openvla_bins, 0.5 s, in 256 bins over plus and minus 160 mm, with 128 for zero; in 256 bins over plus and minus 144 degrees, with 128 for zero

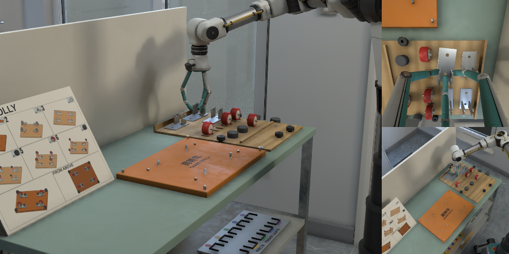R 29 -67 2245, -1 96 28, -52 -24 82, 19, tips 0 -22 199, 18 16 199, -2 1 192. Base. Camera 636, 0 -96 -27

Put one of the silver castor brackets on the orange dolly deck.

121 150 35 126 128 129 6 128 128 128 129 126 128 128 128 128 128 128 128
